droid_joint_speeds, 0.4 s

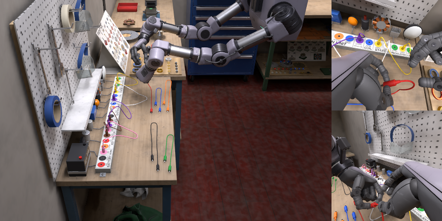R joints 50 -3 58 54 -75 -12, 692 -40 178, -17 69 -71, 87 44 21, 22, tips 15 28 124, 22 65 125, 5 65 125, -11 40 66, -27 38 60. L joints 51 -13 51 20 -80 40, 674 4 116, -30 -72 -63, -86 -9 51, 1, tips 15 -35 108, 22 -56 109, 5 -45 63, -12 -43 56, -28 -40 51. Torso joints 523. Base. Camera 811 1647 1000, -12 -82 -56, -99 14 0

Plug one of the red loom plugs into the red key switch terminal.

[-0.35, -0.07, 0.33, 0.04, 0.29, -0.02, 0.76, 0.000, 0.000, 0.000, 0.000, 0.000, 0.000, 0.000, 0.000, 0.000, 0.000, 0.000, 0.000, 0.000, 0.000, 0.000, 0.01, 0.00, -0.01, 0.00, 0.00, 0.00, 1.00, 0.000, 0.000, 0.000, 0.000, 0.000, 0.000, 0.000, 0.000, 0.000, 0.000, 0.000, 0.000, 0.000, 0.000, 0.000, 0.000, 0.000, 0.000, 0.000]
